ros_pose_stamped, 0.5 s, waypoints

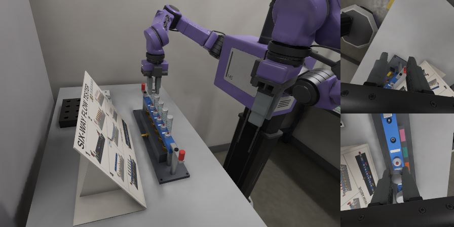R 480 -106 191, 0 0 -100, -100 9 0, 21. L 398 330 327, 0 0 -100, 95 31 0, 36. Base. Camera 749 561 534, -40 -75 -53, -90 42 10
right_pose: {position: {x: 0.4795, y: -0.1058, z: 0.1914}, orientation: {x: -0.676, y: 0.737, z: 0.000, w: 0.000}}
right_gripper: {position: 0.0205}
left_pose: {position: {x: 0.3983, y: 0.3301, z: 0.3271}, orientation: {x: -0.588, y: -0.809, z: 0.002, w: 0.002}}
left_gripper: {position: 0.0357}
base: {forward: 0.0000, left: 0.0000, turn_left: 0.000}

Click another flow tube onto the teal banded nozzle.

right_pose: {position: {x: 0.4794, y: -0.1058, z: 0.1913}, orientation: {x: -0.676, y: 0.736, z: 0.001, w: 0.001}}
right_gripper: {position: 0.0345}
left_pose: {position: {x: 0.3976, y: 0.3302, z: 0.3272}, orientation: {x: -0.588, y: -0.809, z: 0.002, w: 0.001}}
